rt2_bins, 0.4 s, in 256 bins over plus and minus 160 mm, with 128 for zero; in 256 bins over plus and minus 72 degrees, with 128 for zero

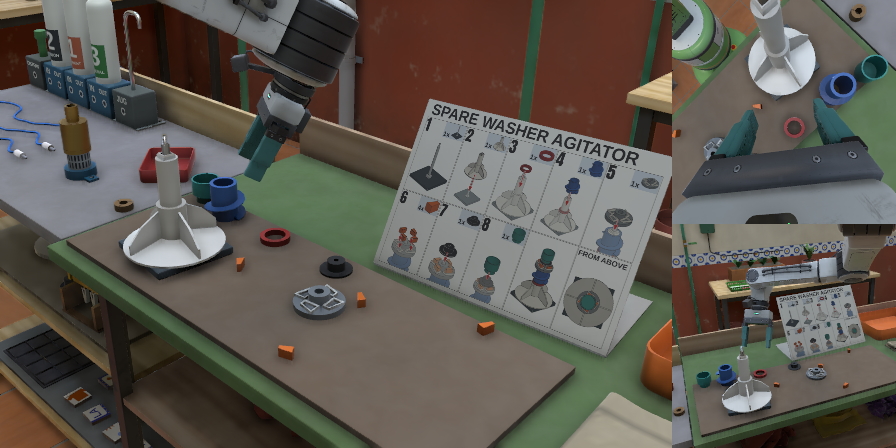R 771 127 162, -41 28 -87, 56 83 0, 78. Base. Camera 38 -763 635, 64 62 -46, 69 -72 1

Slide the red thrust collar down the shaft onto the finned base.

0 147 116 91 137 141 117 42 128 128 128
